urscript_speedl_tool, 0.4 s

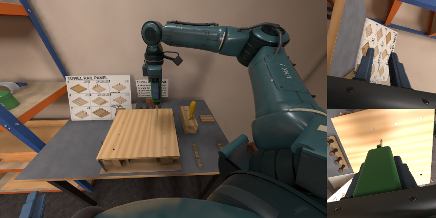R -32 235 413, 0 100 -1, 6 -1 -100, 42. L -394 431 98, -51 2 86, -2 -100 1, 26. Base. Head -32 38. Camera 542, 0 62 79, 100 0 0

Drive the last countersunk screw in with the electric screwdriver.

speedl(in_tool([-0.217, 0.150, 0.003, 0.01, -0.01, 0.00]), a=5) # right
rq_move(181) # right
speedl(in_tool([0.000, 0.000, 0.000, 0.00, 0.00, 0.00]), a=5) # left
rq_move(195) # left
set_base([0.000, 0.000, 0.000])
set_head([0.00, 0.00])
